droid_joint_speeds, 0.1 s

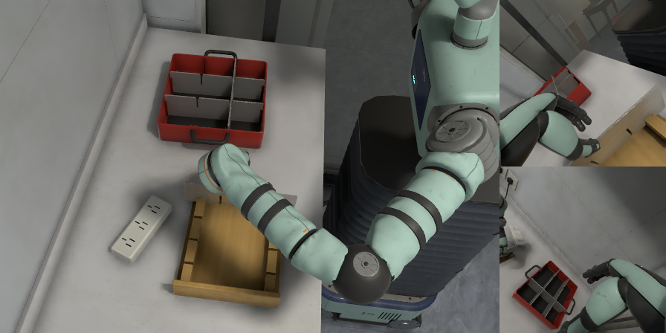R joints 147 62 -68 112 -116 128 -139, 349 -64 483, 0 0 -100, 100 0 0, 81, tips 13 -10 103, 18 89 104, 3 90 105. L joints 65 71 -50 99 140 -84 -28, 481 213 123, -10 0 -100, 1 100 0, 22, tips 13 -22 105, 20 -56 105, 5 -56 105. Torso joints 183. Base. Camera 462 786 964, 0 -59 -81, -99 -10 7

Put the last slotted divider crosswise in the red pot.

[0.00, 0.00, 0.00, 0.00, 0.00, 0.00, 0.00, 0.00, 0.000, 0.000, 0.000, 0.000, 0.000, 0.000, 0.000, 0.000, 0.000, -0.08, -0.06, -0.01, -0.04, -0.10, 0.06, -0.07, 0.73, 0.000, 0.000, 0.000, 0.000, 0.000, 0.000, 0.000, 0.000, 0.000, 0.000, 0.000, 0.000, 0.00]
